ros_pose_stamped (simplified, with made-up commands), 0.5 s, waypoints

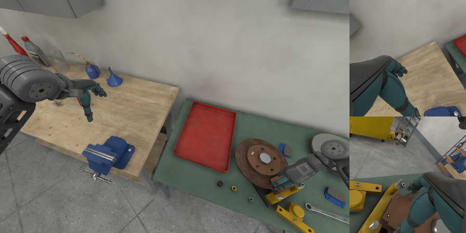R 423 -469 107, 0 -1 -100, -41 91 -1, 96, tips 15 -9 124, 24 103 125, 6 102 125, -10 40 66. L 557 308 397, 0 0 -100, -100 0 0, 96, tips 15 12 123, 21 -106 124, 4 -106 125, -13 -107 122. Base. Camera 234 5 778, 61 4 -79, 7 -100 0
right_pose: {position: {x: 0.4228, y: -0.4688, z: 0.1074}, orientation: {x: 0.211, y: -0.977, z: 0.003, w: 0.002}}
right_gripper: {position: 0.0960}
right_thumb: {thumb_x: 0.0153, thumb_y: -0.0089, thumb_z: 0.1241}
right_index: {index_x: 0.0241, index_y: 0.1028, index_z: 0.1253}
right_middle: {middle_x: 0.0064, middle_y: 0.1024, middle_z: 0.1255}
right_ring: {ring_x: -0.0099, ring_y: 0.0402, ring_z: 0.0660}
left_pose: {position: {x: 0.5571, y: 0.3077, z: 0.3968}, orientation: {x: 0.707, y: -0.707, z: 0.000, w: 0.000}}
left_gripper: {position: 0.0960}
left_thumb: {thumb_x: 0.0150, thumb_y: 0.0120, thumb_z: 0.1231}
left_index: {index_x: 0.0211, index_y: -0.1056, index_z: 0.1242}
left_middle: {middle_x: 0.0040, middle_y: -0.1062, middle_z: 0.1253}
left_ring: {ring_x: -0.0126, ring_y: -0.1069, ring_z: 0.1215}
base: {forward: 0.0000, left: 0.0000, turn_left: 0.000}

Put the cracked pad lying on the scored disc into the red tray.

right_pose: {position: {x: 0.4228, y: -0.4678, z: 0.0792}, orientation: {x: 0.212, y: -0.977, z: 0.002, w: 0.002}}
right_gripper: {position: 0.0957}
right_thumb: {thumb_x: 0.0154, thumb_y: -0.0084, thumb_z: 0.1244}
right_index: {index_x: 0.0240, index_y: 0.1021, index_z: 0.1256}
right_ring: {ring_x: -0.0099, ring_y: 0.0402, ring_z: 0.0661}
left_pose: {position: {x: 0.5571, y: 0.3079, z: 0.3970}, orientation: {x: 0.707, y: -0.707, z: 0.000, w: 0.000}}
base: {forward: 0.0000, left: 0.0001, turn_left: 0.000}
